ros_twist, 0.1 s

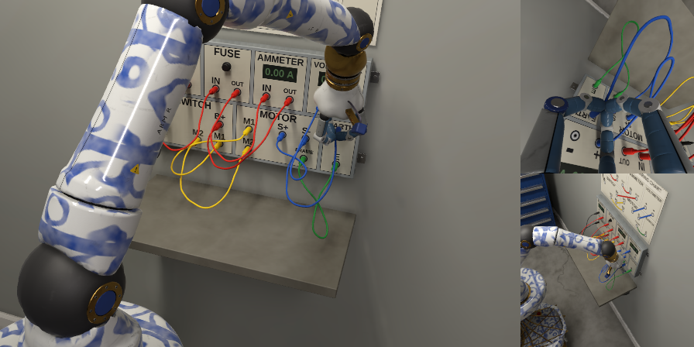R 619 -193 1064, 40 8 -91, -9 99 4, 0, tips 0 -12 133, 5 1 134, -6 3 134. Base. Camera -290 -312 1456, 85 25 -47, 30 -95 5

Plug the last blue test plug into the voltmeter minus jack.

twist: {linear: {x: 0.066, y: 0.000, z: -0.015}, angular: {x: 0.00, y: 0.00, z: 0.00}}
gripper: {position: 0.000}
thumb: {thumb_x: 0.000, thumb_y: 0.000, thumb_z: 0.000}
index: {index_x: 0.000, index_y: 0.000, index_z: 0.000}
middle: {middle_x: 0.000, middle_y: 0.000, middle_z: 0.000}
cmd_vel: {linear: {x: 0.000, y: 0.000}, angular: {z: 0.00}}
